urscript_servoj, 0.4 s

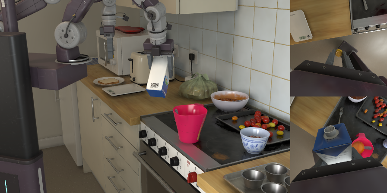R joints 78 23 116 24 40 83, 197 -517 262, 26 0 -96, 1 -100 0, 67. L joints -50 52 53 0 75 163, 379 -198 287, 0 0 -100, -92 -38 0, 26. Torso joints 878. Camera -1232 -1008 636, 89 35 -30, 36 -93 -2
servoj([1.3673, 0.4096, 2.0184, 0.4122, 0.7027, 1.4518]) # right
rq_move(101) # right
servoj([-0.8776, 0.9158, 0.9182, 0.0001, 1.3089, 2.8408]) # left
rq_move(195) # left
set_torso([0.878])

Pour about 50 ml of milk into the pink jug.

servoj([1.3033, 0.3183, 2.1932, 0.7637, 0.7491, 1.0632]) # right
rq_move(123) # right
servoj([-0.8778, 0.9153, 0.9192, 0.0005, 1.3074, 2.8410]) # left
rq_move(254) # left
